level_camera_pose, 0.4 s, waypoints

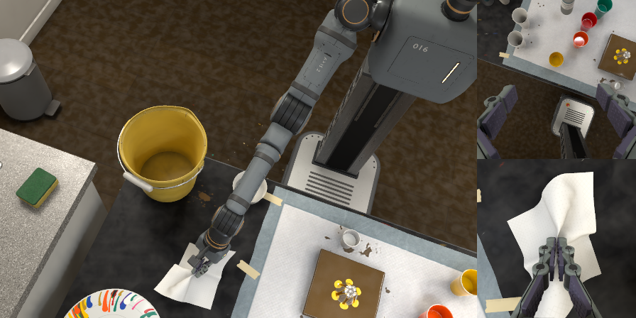R 1 1290 286, -30 89 -34, -74 1 68, 2. L 776 889 357, 1 91 -42, -100 -1 -3, 106. Camera 1346, 8 89 44, 100 -9 0
R500823321470589466426501568002 L694722339501591458400499497106

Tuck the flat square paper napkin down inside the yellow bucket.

R490784334472590466430505571005 L694722340501591458400499497106
